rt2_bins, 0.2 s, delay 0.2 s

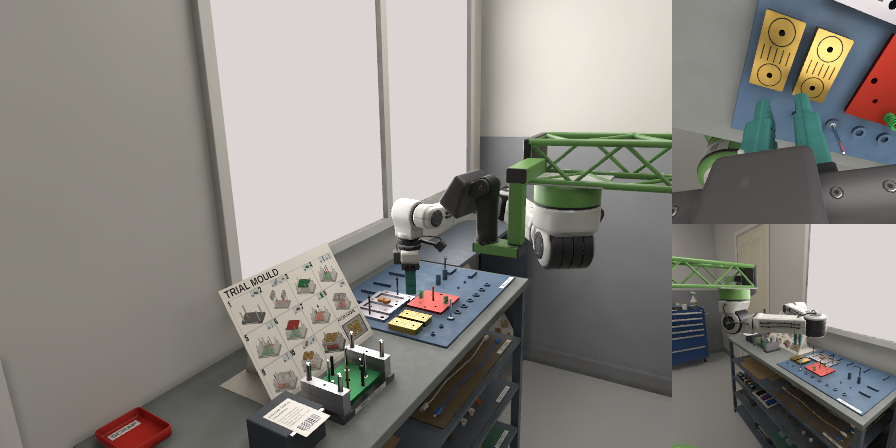R 735 0 135, 0 -1 -100, 48 -88 1, 20. Base. Camera 59 1229 717, 58 -77 -26, -81 -59 -6

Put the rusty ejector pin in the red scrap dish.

0 123 172 128 129 127 159 202 128 128 128
